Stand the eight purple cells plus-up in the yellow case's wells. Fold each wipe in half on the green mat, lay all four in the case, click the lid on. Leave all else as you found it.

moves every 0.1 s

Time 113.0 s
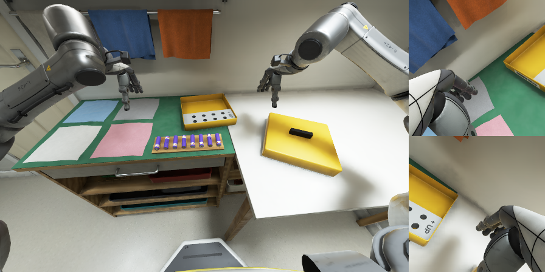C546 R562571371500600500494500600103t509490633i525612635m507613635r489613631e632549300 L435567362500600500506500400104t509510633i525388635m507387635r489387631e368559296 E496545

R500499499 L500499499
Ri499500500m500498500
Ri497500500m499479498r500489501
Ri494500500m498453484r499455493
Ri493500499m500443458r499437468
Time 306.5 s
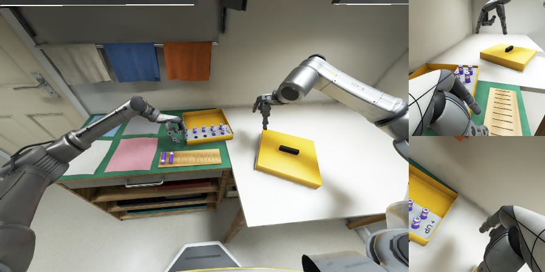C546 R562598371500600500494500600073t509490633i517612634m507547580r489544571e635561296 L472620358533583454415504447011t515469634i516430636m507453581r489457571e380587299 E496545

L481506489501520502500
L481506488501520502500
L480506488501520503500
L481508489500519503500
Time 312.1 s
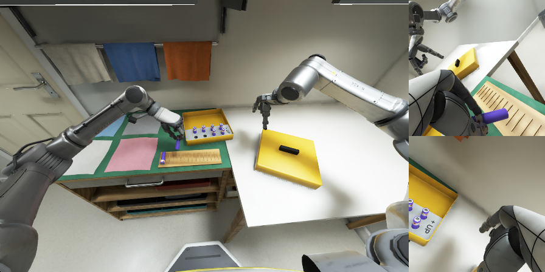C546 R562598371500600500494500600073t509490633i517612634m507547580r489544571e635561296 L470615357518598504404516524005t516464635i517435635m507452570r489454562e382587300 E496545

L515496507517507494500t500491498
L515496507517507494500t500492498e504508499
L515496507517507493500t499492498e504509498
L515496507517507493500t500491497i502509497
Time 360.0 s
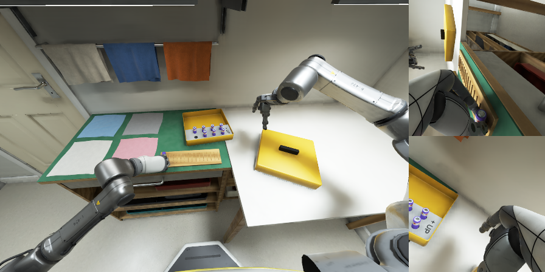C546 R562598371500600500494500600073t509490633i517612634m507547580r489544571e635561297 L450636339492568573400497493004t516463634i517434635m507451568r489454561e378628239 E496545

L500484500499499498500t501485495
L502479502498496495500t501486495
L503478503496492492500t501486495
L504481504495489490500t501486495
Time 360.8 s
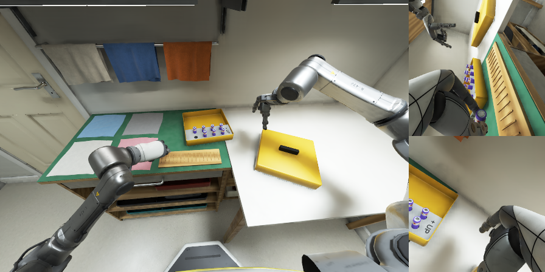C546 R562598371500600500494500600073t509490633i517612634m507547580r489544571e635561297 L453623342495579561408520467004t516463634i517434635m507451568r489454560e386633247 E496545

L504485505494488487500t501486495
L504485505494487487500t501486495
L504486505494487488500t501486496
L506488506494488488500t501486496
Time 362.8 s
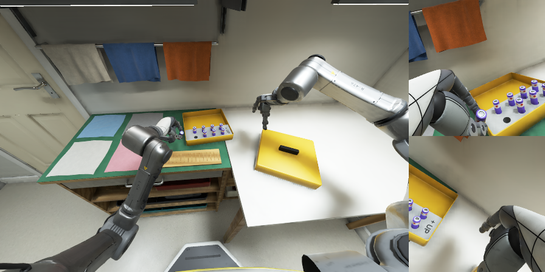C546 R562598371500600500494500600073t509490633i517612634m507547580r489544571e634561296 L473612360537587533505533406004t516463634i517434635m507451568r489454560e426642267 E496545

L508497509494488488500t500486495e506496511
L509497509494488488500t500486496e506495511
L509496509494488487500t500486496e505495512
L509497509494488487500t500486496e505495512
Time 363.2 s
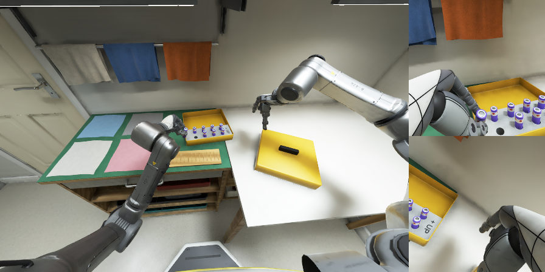C546 R562598371500600500494500600073t509490633i517612634m507547580r489544571e634561296 L477611365548582532527521406004t516463634i517434635m507451568r489454560e429640272 E496545

L510498510494487487500t500486495e506495512
L513501513494487488500t500486495e508495512
L516506515495488488500t500486496e507495512
L518511517495490489500t500486496e501494512
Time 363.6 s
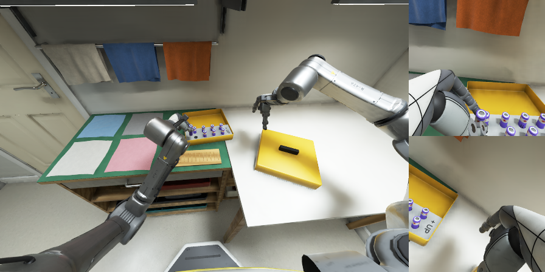C546 R562598371500600500494500600073t509490633i517612634m507547580r489544571e634561296 L484612371556576534546507411004t516463634i517434635m507451568r489454560e432637277 E496545

L515514514496492491500t500486496e495494510
L508512509498495495500t500486496e492496505
L502511502t500486496e491498500
L499510499t500486495e489499499
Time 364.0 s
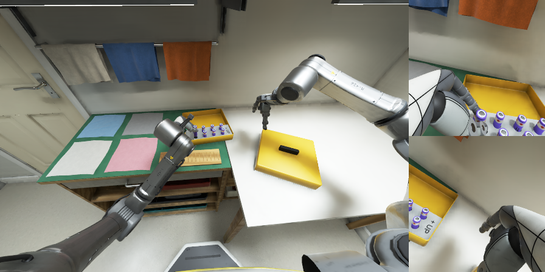C546 R562598371500600500494500600073t509490633i517612634m507547580r489544571e634561296 L487618374558573536551501414004t516463634i517434635m507451568r489454560e429636279 E496545

L499508499t500486495e490499499
L499504499t500486495e495499500
L499500499500500499500t500486496e499499500
Lt500486496
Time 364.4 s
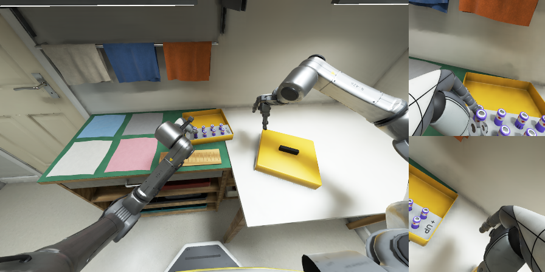C546 R562598371500600500494500600073t509490633i517612634m507547580r489544571e634561296 L487619374558573536552501414004t516463634i517434635m507451568r489454560e427636278 E496545

Lt500486496
Lt500486496
Lt500486496
Lt500486496
Lt500486495
Lt500486495i503515495
Lt500486496
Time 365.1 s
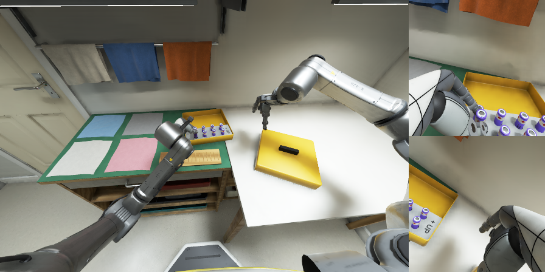C546 R562598371500600500494500600073t509490633i517612634m507547580r489544571e634561296 L487619374559573536551501414004t516463634i517434635m507451568r489454560e427636278 E496545

Lt500486496
Lt500486496
Lt500486495
Lt500486495
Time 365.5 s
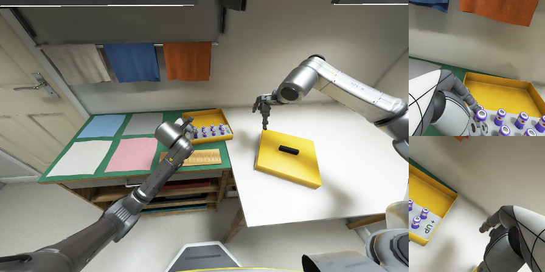C546 R562598371500600500494500600073t509490633i517612634m507547580r489544571e634561296 L487619374559573536551501414004t516464634i518435635m507451568r489454560e427636278 E496545

Lt500486496
Lt500486496
Lt500486496
Lt500485495
Lt501485495
Lt501486496
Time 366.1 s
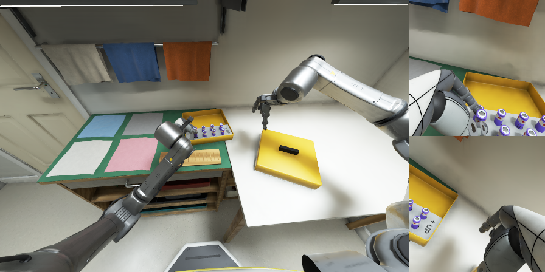C546 R562598371500600500494500600073t509490633i517612634m507547580r489544571e634561296 L487619374559573536551501414004t516464634i518435635m507451568r489454560e427636278 E496545

Lt501486496
Lt501486496
Lt501486495
Lt501486495
Lt501486496
Lt501486496
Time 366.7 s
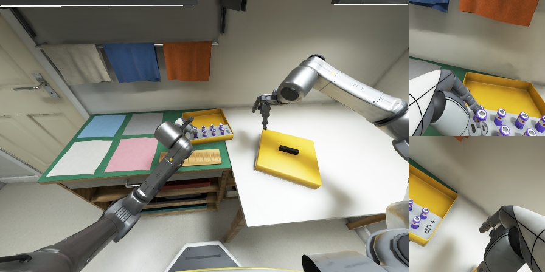C546 R562598371500600500494500600073t509490633i517612634m507547580r489544571e634561296 L487619374559573536551501414004t516464634i518435635m507451568r489454560e427636278 E496545

Lt501486496
Lt501485496i501514495
Lt501485496
Lt502486495
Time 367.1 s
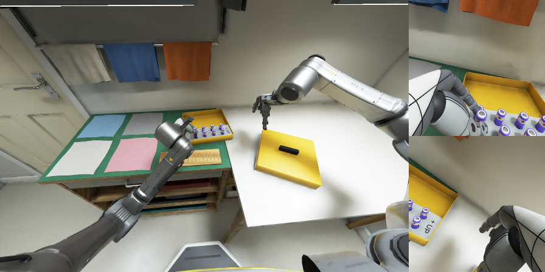C546 R562598371500600500494500600073t509490633i517612634m507547580r489544571e634561296 L487619374559573536551501414004t516464635i517435635m507451568r489454560e427636278 E496545

Lt501486495
Lt501486495
Lt501486496
Lt501486496
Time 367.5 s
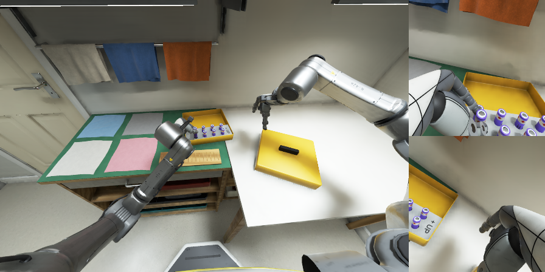C546 R562598371500600500494500600073t509490633i517612634m507547580r489544571e634561296 L487619374559573536551501414004t516464634i517435635m507451568r489454560e427636278 E496545

Lt501486496
Lt501485495
Lt501485495
Lt501485495
Lt501486496
Lt501486496
Lt501486496
Lt501485495
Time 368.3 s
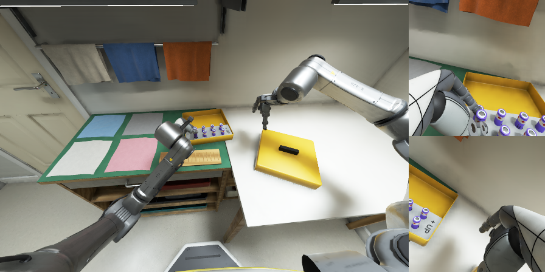C546 R562598371500600500494500600073t509490633i517612634m507547580r489544571e634561296 L487619374559573536551501414004t516464634i517435635m507451568r489454560e427636278 E496545

Lt501485495
Lt501485495
Lt501486496
Lt501486496
Lt501486496
Lt501485495
Lt501485495
Lt501485495
Lt501486496
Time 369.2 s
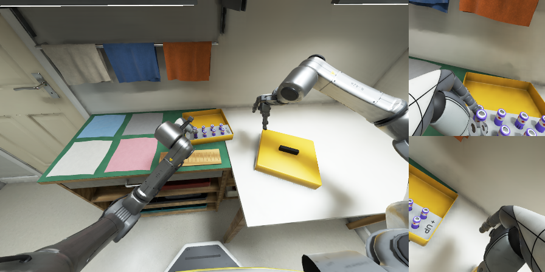C546 R562598371500600500494500600073t509490633i517612634m507547580r489544571e634561296 L487619374559573536551501414004t516464634i517435635m507451568r489454560e427636278 E496545

Lt501486496
Lt501486496
Lt501485495
Lt501485495
Lt501485495
Lt501486496
Lt501486496
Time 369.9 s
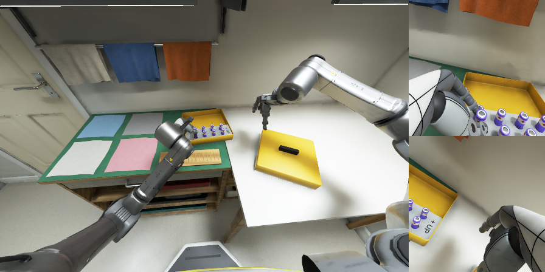C546 R562598371500600500494500600073t509490633i517612634m507547580r489544571e634561296 L487619374559573536551501414004t516464634i517435635m507451568r489454560e427636278 E496545

Lt501486496
Lt501485495
Lt501485495
L499500499t501485495
L499501499t501486496e494498503
L499502499t501486496e489496504
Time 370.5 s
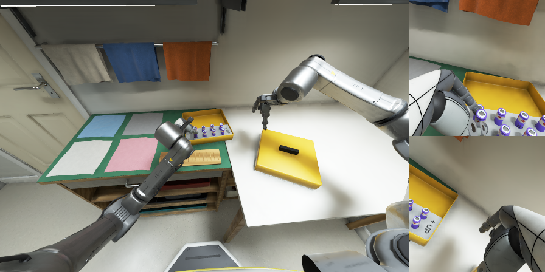C546 R562598371500600500494500600073t509490633i517612634m507547580r489544571e634561296 L487620375558573536551501414004t516464634i517435635m507451568r489454560e426636278 E496545

L499501499t501486495e488495505
L499501499t501485495e491496504
L500501499t501485495e496498502
L500501499t501486496
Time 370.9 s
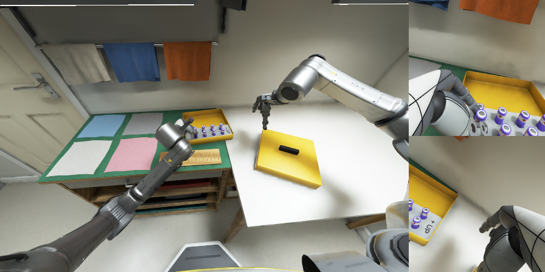C546 R562598371500600500494500600073t509490633i517612634m507547580r489544571e634561296 L487621375558573536552501414004t516464634i517435635m507451568r489454560e422635279 E496545

L499501499t501486496
L499501499t501486496
Lt501485495
Lt501485495
Lt501485495
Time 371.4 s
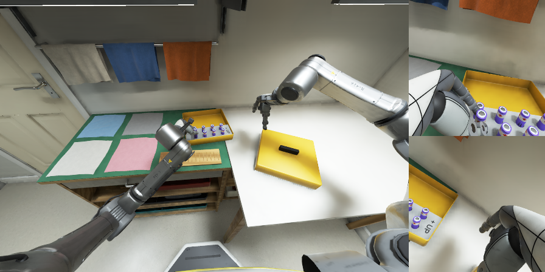C546 R562598371500600500494500600073t509490633i517612634m507547580r489544571e634561296 L487621375559573536551501414004t516464634i517435635m507451568r489454560e422635279 E496545

Lt501486496
Lt501486496
L499501499t501486496
L499503499t501485495
L499505498t501485495
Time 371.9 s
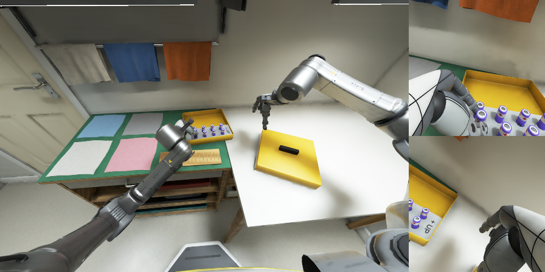C546 R562598371500600500494500600073t509490633i517612634m507547580r489544571e634561296 L487622375559573536551501414004t516464634i517435635m507451568r489454560e422635279 E496545

L499506498t501485495
L499507499t501486496
L499506499t501486496
L499504499t501486496
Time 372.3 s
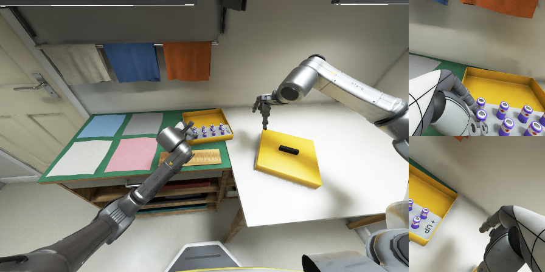C546 R562598371500600500494500600073t509490633i517612634m507547580r489544571e634561296 L487625374559573536551501414004t516464634i517435635m507451568r489454560e422636277 E496545

L499502499t501485495
Lt501485495
Lt501485495
Lt501486496
Lt501486496
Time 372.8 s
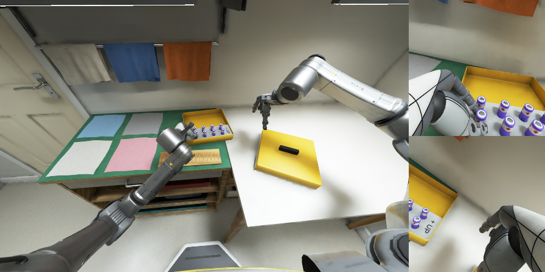C546 R562598371500600500494500600073t509490633i517612634m507547580r489544571e634561296 L487626374559573536551501414004t516464634i517435635m507451568r489454560e422636276 E496545

Lt501486496
Lt501485495
Lt501485495
Lt501485495
Lt501486496
Lt501486496
Lt501486496
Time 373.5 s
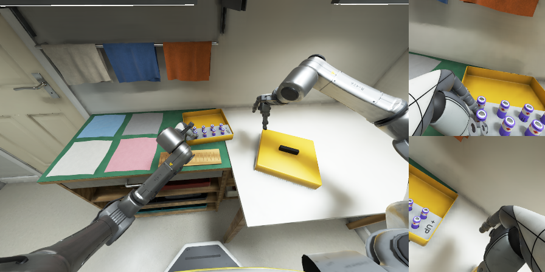C546 R562598371500600500494500600073t509490633i517612634m507547580r489544571e634561296 L487626374559573536551501414004t516464634i517435635m507451568r489454560e422636276 E496545

Lt501485495
Lt501485495
Lt501485495
Lt501486496
Lt501486496
Lt501486496
Lt501485495
Lt501485495
Lt501485495
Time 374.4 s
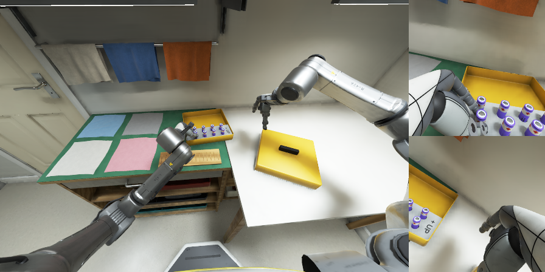C546 R562598371500600500494500600073t509490633i517612634m507547580r489544571e634561296 L487626374559573536551501414004t516464634i517435635m507451568r489454560e422636276 E496545

Lt501486496
Lt501486496
Lt501486496
Lt501485495
Lt501485495
Lt501485495
Lt501486496
Lt501486496
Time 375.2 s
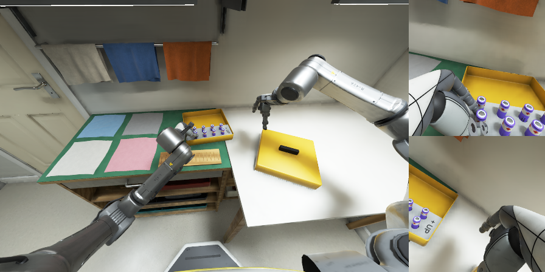C546 R562598371500600500494500600073t509490633i517612634m507547580r489544571e634561296 L487626374559573536551501414004t516464634i517435635m507451568r489454560e422636276 E496545

Lt501486496
Lt501485495
Lt501485495
Lt501485495
Lt501486496
Lt501486496
Lt501486496
Lt501488496i502512496
Lt500496499i501504499
